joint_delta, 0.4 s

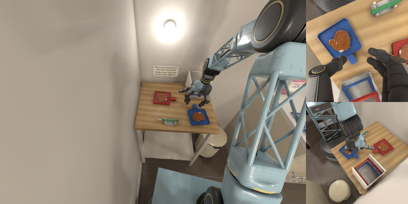R joints 1 34 6 107 5 44 -73, 669 74 86, -10 11 -99, 28 96 8, 59, tips 0 -42 176, 30 40 178, 0 40 178, -30 121 160. Torso joints 514. Camera 15 221 811, 62 14 -77, 22 -98 0

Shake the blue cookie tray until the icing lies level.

R497516504518420387412501t500499500i500500500m500500500r500503497
